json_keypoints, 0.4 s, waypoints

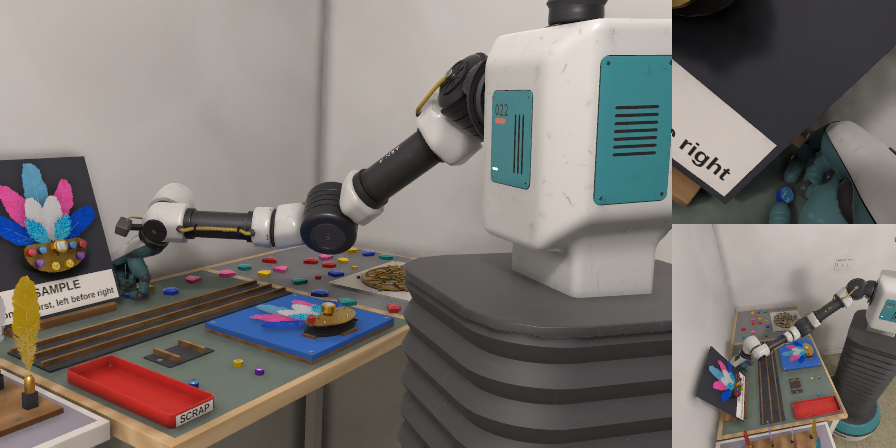R 514 -647 -4, 0 0 -100, 68 -74 0, 9, tips 17 30 106, 18 64 108, 6 44 74, -10 40 66, -21 39 59. Base. Camera 499 686 391, -29 -94 -18, -96 28 4
{"arm": {"points": [514.4, -647.0, 115.9, 504.4, -636.6, -4.1, 524.4, -658.2, -4.0], "thumb": [17.4, 29.5, 106.1], "index": [17.6, 64.3, 107.6], "middle": [6.1, 43.6, 74.3], "ring": [-9.7, 40.0, 65.9], "little": [-21.0, 39.3, 59.4]}, "base": [0.0, 0.0, 0.000]}

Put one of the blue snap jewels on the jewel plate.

{"arm": {"points": [513.6, -648.1, 113.2, 503.8, -637.7, -6.8, 523.6, -658.9, -6.7], "thumb": [17.5, 29.3, 106.1], "index": [17.3, 64.0, 107.6], "middle": [5.8, 43.2, 74.6], "ring": [-9.7, 39.7, 66.4], "little": [-20.8, 39.3, 59.6]}, "base": [-0.5, -0.8, 0.000]}
